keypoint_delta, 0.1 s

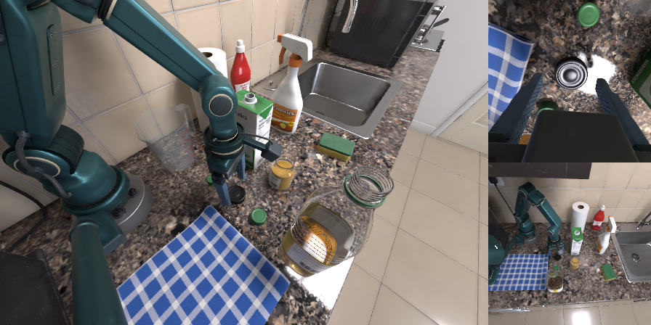R -24 358 218, 5 100 0, 42 -2 91, 68. Camera 1311, 0 77 64, 100 0 0

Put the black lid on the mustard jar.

R507524501488499498488503498
